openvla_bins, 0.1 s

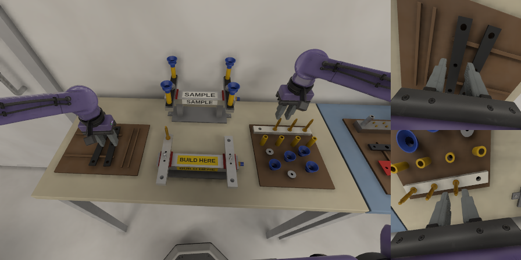R 325 -56 679, 0 61 79, -100 -3 2, 24. L -319 43 676, 0 61 79, -100 3 -3, 37. Base. Camera 1465, 0 -61 -79

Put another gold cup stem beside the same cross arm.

128 133 135 128 128 128 65 128 128 128 128 128 128 99 128 128 128
